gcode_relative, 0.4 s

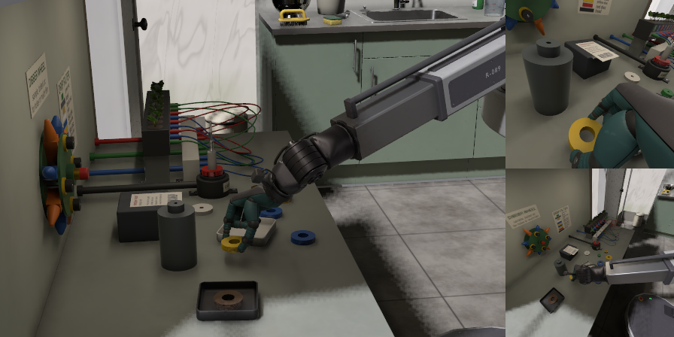R 780 213 846, 38 22 -90, 45 -89 -3, 25, tips 16 14 122, 14 76 123, 7 33 79, -8 29 72, -16 31 63. Camera 906 1580 1486, -12 -94 -33, -99 13 -2

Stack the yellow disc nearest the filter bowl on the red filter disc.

G91 G1 X2.0 Y-79.9 Z54.1 A0.0 B0.0 C0.0 S10.4
M100 (thumb) 0.1 -1.3 0.9
M100 (middle) 0.1 -1.4 -4.9
M100 (ring) 0.2 -0.8 -4.2
M100 (little) -0.9 0.1 -3.5
